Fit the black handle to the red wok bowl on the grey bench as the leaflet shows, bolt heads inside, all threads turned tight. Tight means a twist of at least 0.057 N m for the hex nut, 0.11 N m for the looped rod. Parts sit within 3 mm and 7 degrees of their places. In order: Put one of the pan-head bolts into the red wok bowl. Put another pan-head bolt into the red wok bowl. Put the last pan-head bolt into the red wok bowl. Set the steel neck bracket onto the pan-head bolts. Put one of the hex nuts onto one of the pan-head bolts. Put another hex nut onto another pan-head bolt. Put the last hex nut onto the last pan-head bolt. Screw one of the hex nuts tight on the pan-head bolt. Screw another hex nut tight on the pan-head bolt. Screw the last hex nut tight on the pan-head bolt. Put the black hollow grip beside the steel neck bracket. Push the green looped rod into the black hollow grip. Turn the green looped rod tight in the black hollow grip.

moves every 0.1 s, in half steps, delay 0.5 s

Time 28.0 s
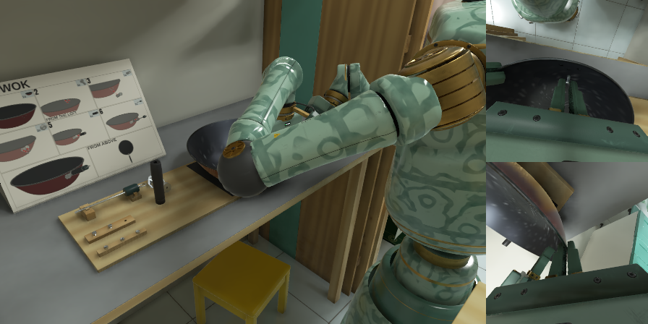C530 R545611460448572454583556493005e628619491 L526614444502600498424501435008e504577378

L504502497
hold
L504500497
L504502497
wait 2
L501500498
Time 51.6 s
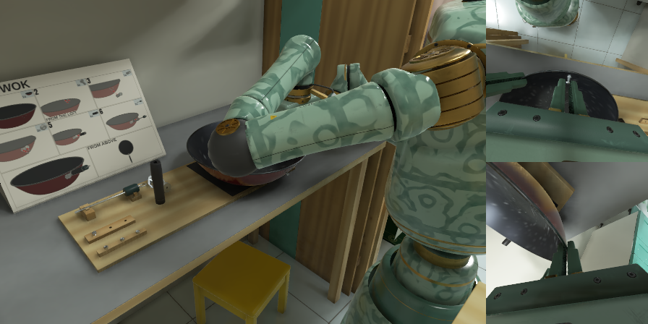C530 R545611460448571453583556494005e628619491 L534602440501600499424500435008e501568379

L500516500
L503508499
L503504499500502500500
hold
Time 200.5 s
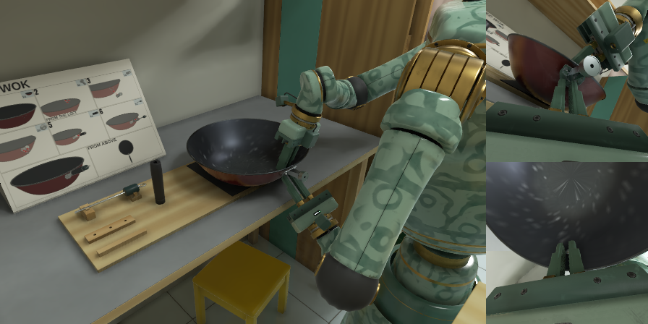C530 R528615440470595498562521575009e582586499 L531618439446444563584470546008e543607347

L500500500500500500505
hold
hold
hold
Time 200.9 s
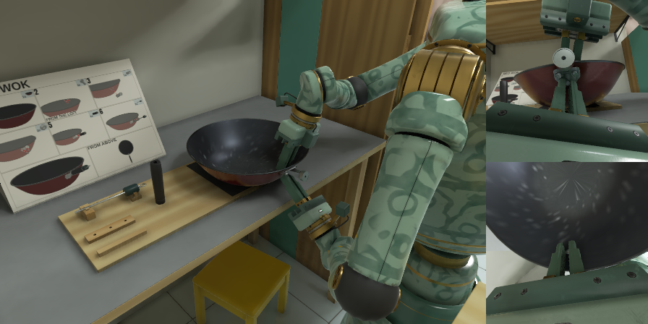C530 R528615440470595498562521575009e582586499 L530618438446444563560528575007e550608344

hold
L503500504527526469500
L504500505553554438500e466496518
L504500505564566425500
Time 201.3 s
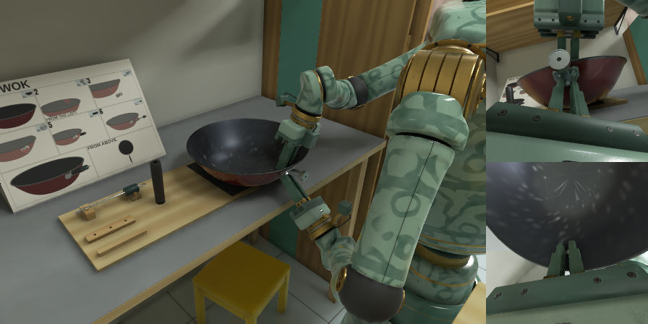C530 R528615440470595498562521575009e582586499 L530618438446445563552537577012e551608344

L504498502560562430500
L504498502539540455500
L502498501510510489488
L500500500475474530500
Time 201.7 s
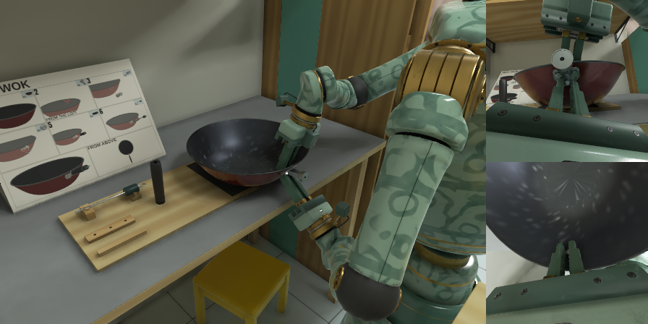C530 R528615440470595498562521575009e582586499 L530618439446445563567517573012e550608344

L496500498449448559500e524504488
L497500496437436573500
L497498496440438570500
L499500497461460545500
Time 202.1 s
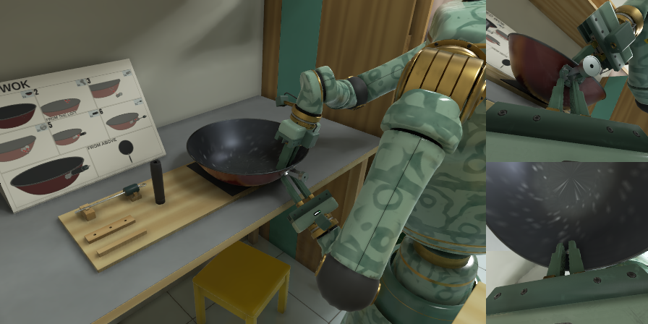C530 R528615440470595498562521575009e582586499 L531618439445445563584465542012e543607347

L500500500490490511510
L502500501525526470505e480498508
L504500505551552441500
L504498505563564427500
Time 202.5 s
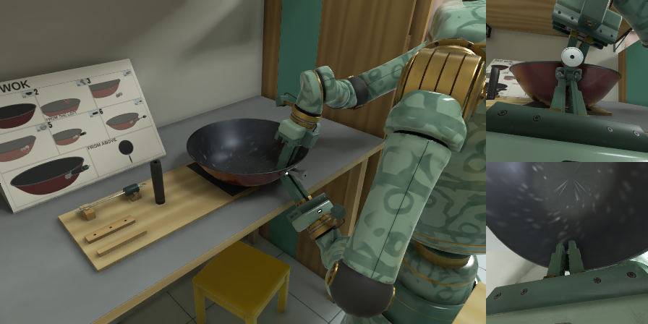C530 R528615440470595498562521575009e582586499 L530618439446444563565520573007e548608345

L505498503560562430500e461490518
L504498502537540456500
L500500500510510489488
L498500499475474530500
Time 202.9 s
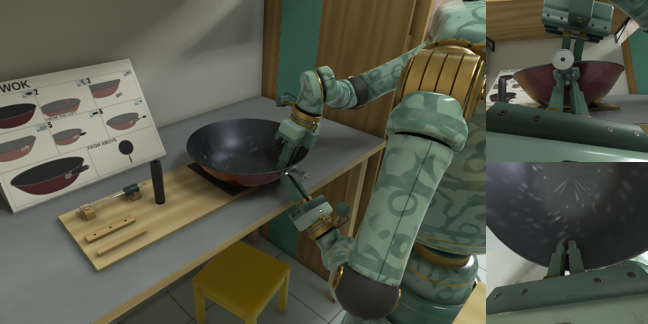C530 R528615440470595498562521575009e582586499 L530618439446445563567517573012e550608344

L496500498449448559500
L497498496438436571500
L497498496440438570500e533506484
L499498497462462546500
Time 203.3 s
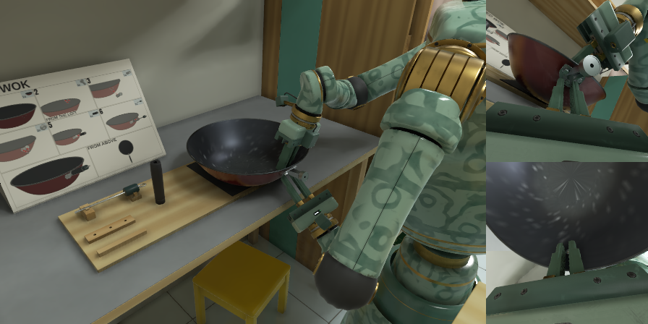C530 R528615440470595498562521575009e582586499 L531618439446445563584466543012e542607348

L500500500490490511510
L502500501525524470505
L504500505551552441500
L504500505562564429500
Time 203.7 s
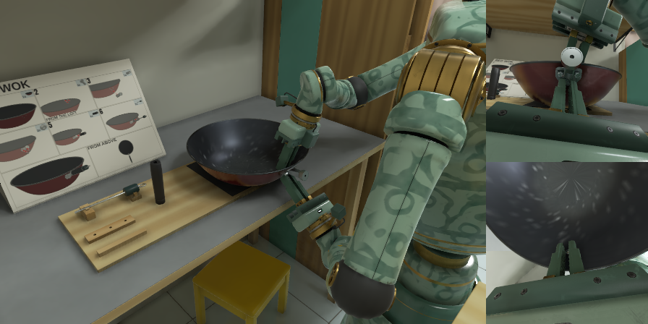C530 R528615440470595498562521575009e582586499 L530618439445445563565520574007e548608345

L505498503560562430500e461490518
L504498502539540455500
L500500500510510489488
L498500499475476530500
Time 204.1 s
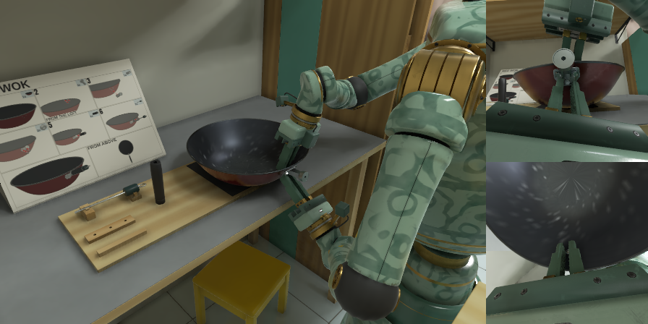C530 R528615440470595498563521575009e582586499 L530618439445445563561525575014e549608345

L497500496448448561500
L497498496437434573500
L497498496440438570500e533506485
L499498497461460545500
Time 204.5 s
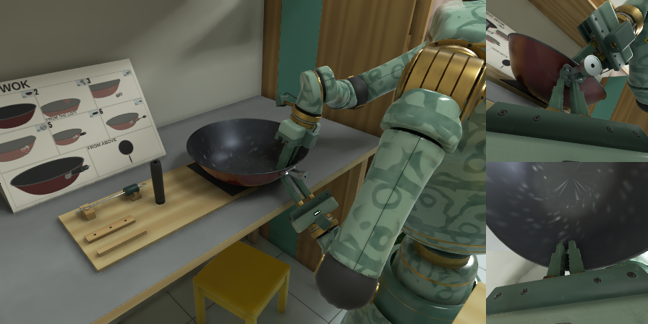C530 R528615440470595498562521575009e582586499 L531618439445445563584465542008e543607348

L500500500490490511510
L504500502525526470505
L504500505551552441500
L503498504563564427500e460494520
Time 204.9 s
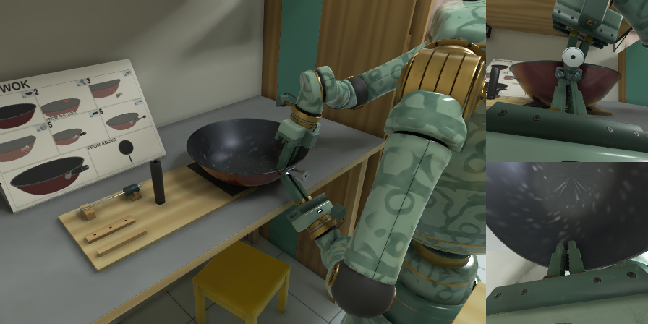C530 R528615440470595498562521575009e582586499 L530618439446445563565520573007e548608345

L504498502561562431500
L504498502538540457500
L502498501510510489488
L498500499474474527500
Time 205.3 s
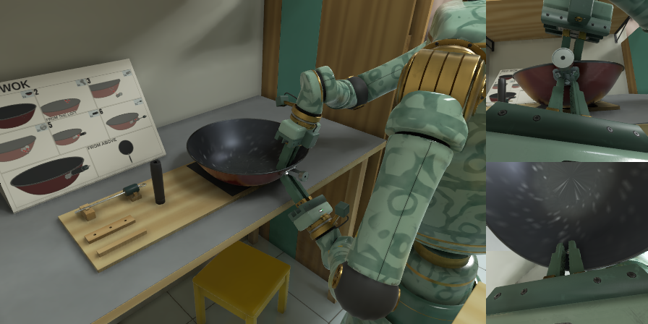C530 R528615440470595498563521575009e582586499 L530618439446445563567517572012e549608345

L496500498449448559500
L497500496437436573500e531506485
L497498496439438572500
L499498497461460545500
